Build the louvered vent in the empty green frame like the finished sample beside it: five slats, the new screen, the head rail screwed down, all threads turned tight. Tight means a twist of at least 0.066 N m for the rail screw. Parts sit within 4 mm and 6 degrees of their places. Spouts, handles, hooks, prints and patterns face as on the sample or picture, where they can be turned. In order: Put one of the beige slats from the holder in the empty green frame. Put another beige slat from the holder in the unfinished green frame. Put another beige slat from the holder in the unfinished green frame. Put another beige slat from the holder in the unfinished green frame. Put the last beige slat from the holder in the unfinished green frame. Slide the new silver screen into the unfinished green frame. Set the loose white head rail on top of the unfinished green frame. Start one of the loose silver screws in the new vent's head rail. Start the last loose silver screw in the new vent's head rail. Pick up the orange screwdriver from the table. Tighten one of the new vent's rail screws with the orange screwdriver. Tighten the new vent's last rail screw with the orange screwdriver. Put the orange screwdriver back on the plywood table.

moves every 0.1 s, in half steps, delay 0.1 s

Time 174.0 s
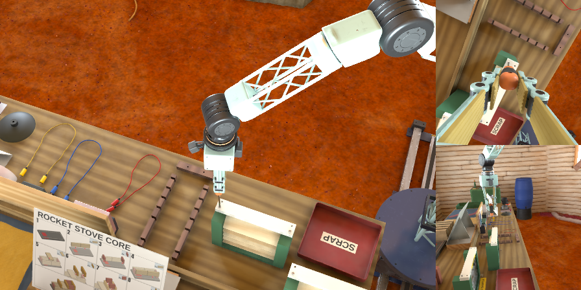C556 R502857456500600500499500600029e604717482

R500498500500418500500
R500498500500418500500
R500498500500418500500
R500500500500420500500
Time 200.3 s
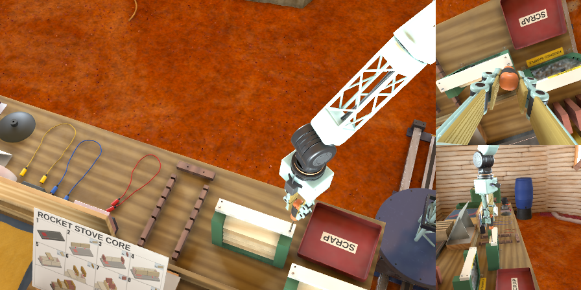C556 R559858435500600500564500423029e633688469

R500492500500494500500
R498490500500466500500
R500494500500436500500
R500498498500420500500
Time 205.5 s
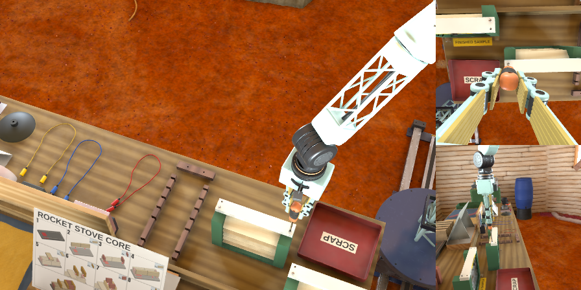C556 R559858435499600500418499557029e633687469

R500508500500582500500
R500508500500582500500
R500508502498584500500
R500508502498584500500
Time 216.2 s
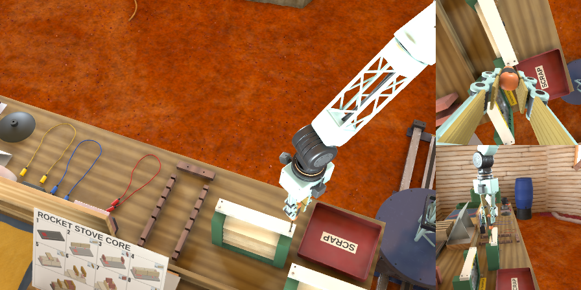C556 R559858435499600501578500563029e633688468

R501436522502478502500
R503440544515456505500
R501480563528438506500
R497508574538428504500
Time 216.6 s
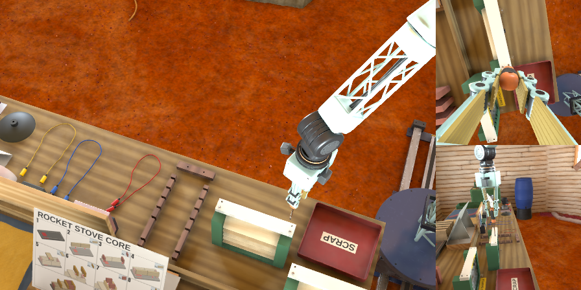C556 R559849442496600505562498579029e638682472

R500508580541428502500
R502508577541428500500
R499514576540428498500
R499518572542428493500
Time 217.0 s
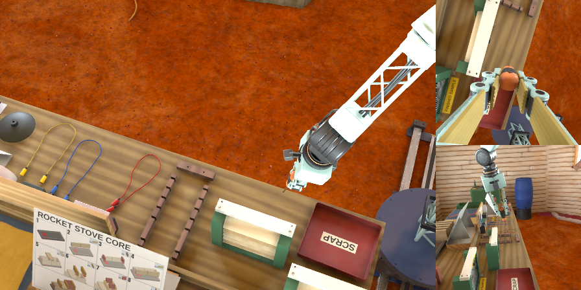C556 R559850456488596524520479596029e640681470

R499522566541430491500
R498528558541430490500
R497534554540430486500
R496542550539430484500
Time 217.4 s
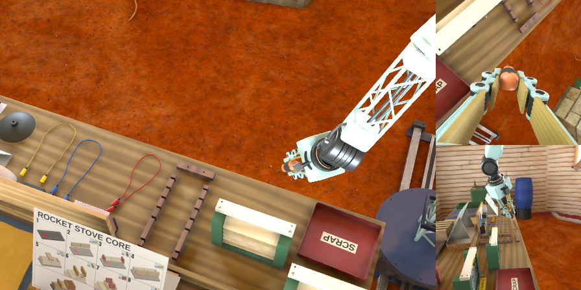C556 R559856472475587541464452580029e639683467

R495548544539430480500
R496554538536430478500
R495562534536430476500
R492568528534432477500
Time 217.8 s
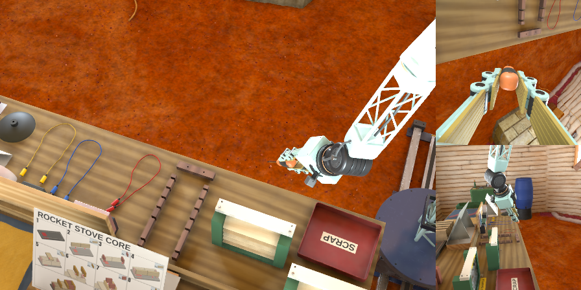C556 R558866481464580548425444537029e633690463

R491572524534432475500
R493576524531430473500
R491580524529430474500
R493582526527428472500
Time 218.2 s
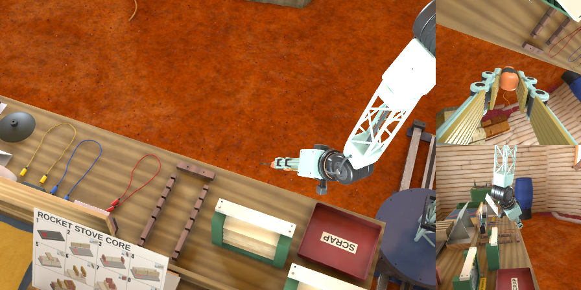C556 R555881486455576547411458483029e623701460

R493584526526428470500
R492586528523428471500
R492588528521428471500
R492590528519426474500
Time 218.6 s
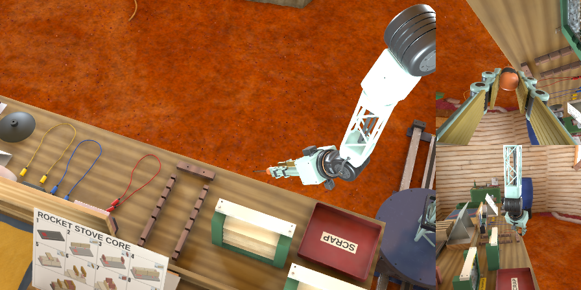C556 R553898492449578537427484433029e611714465

R493590526516430476500
R501586516509454484500
R513576501
R528564486
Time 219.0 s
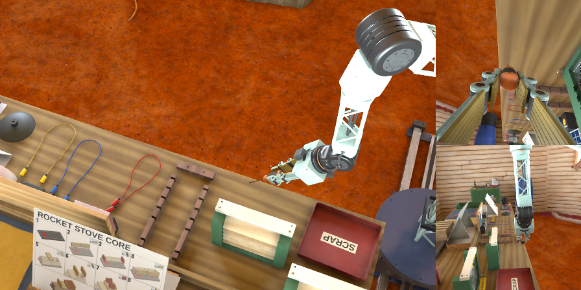C556 R553916496448582524458500409029e599727476

R541558481
R547562480
R543570481
R534576485
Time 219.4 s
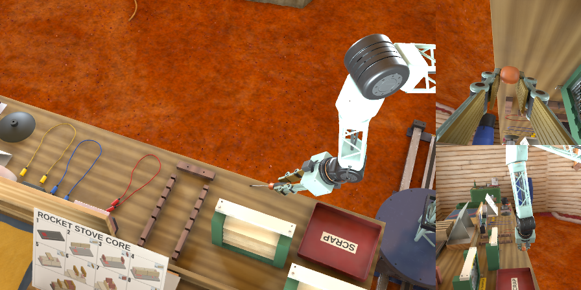C556 R561929492447581524458500409030e595741469

R526576486
R519564492
R511548496
R506528499
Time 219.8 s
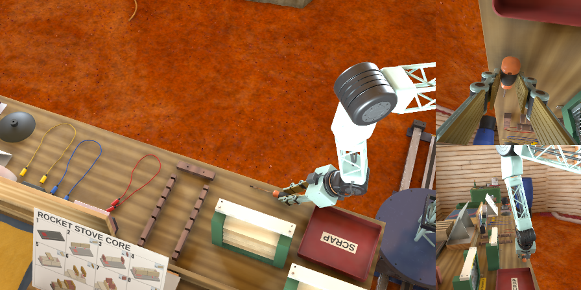C556 R566943490447581525458500409030e591757462

R502510500497500496500
R500500500
hold
R498502500500498500518
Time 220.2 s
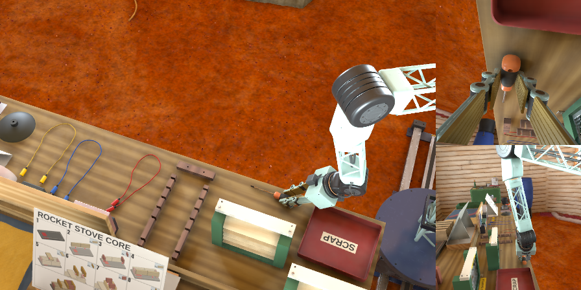C556 R566945490448582524458500409029e590760463

R500502500
hold
hold
hold
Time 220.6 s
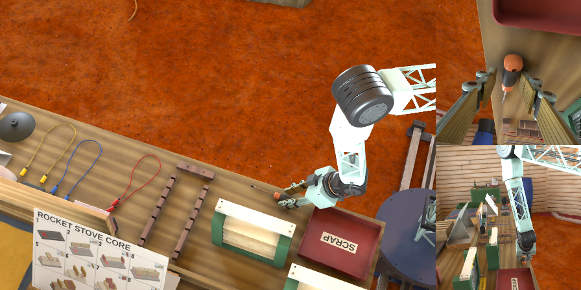C556 R566946490448582524459500409048e590760463

hold
R509464494500502500500
R518428490
R526408486
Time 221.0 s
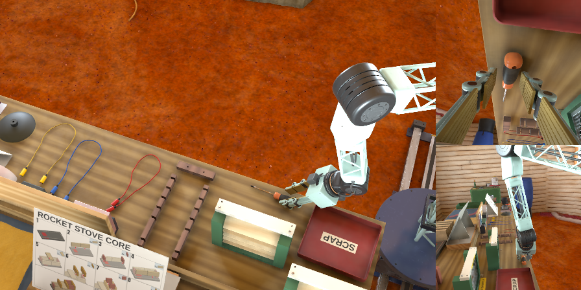C556 R567941489448582524458500409048e591758462

R524414489502502500500
R524416489
R524420489
R515450493
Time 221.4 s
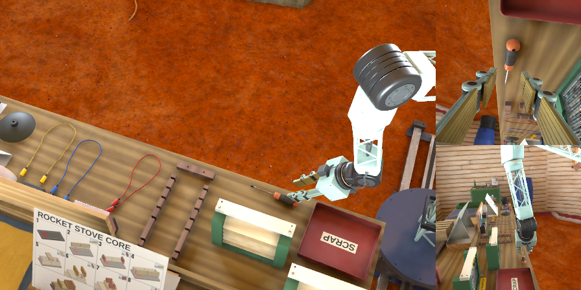C556 R573922487448582524458500409048e599739460

hold
hold
hold
R500498500
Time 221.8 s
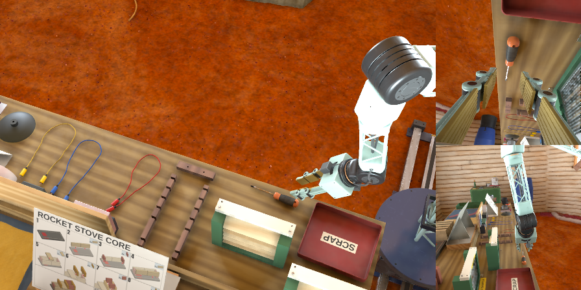C556 R574919486448582525457500410048e603732459

hold
hold
hold
hold
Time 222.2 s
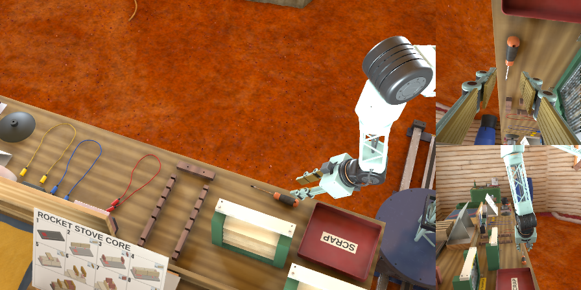C556 R574918486448582525457500410048e603732459

hold
hold
hold
hold
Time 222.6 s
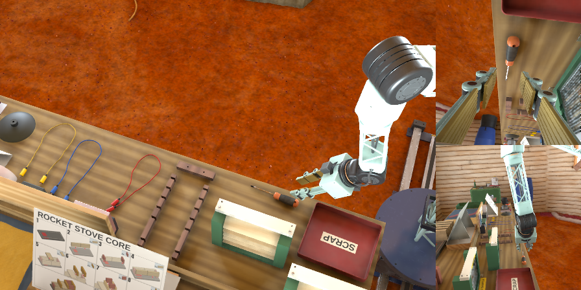C556 R574918486448582525457500410048e603732459

done
